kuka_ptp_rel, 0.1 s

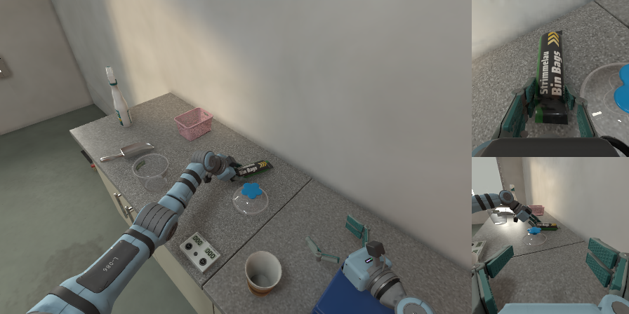R joints 55 -4 62 65 -75 120, 606 26 159, 37 90 -21, 93 -37 4, 120. L joints 67 24 29 29 -59 -49, 681 407 28, 69 -5 -72, -31 -92 -24, 49. Torso joints 269. Camera 192 -27 707, 54 51 -67, 70 -71 3

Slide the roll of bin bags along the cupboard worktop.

R: PTP_REL {A1 -0.04, A2 0.04, A3 0.08, A4 0.05, A5 -0.03, A6 0.03}
L: PTP_REL {A1 -3.54, A2 0.30, A3 7.27, A4 -2.50, A5 -2.69, A6 6.25}
L: GRIP(32.7)
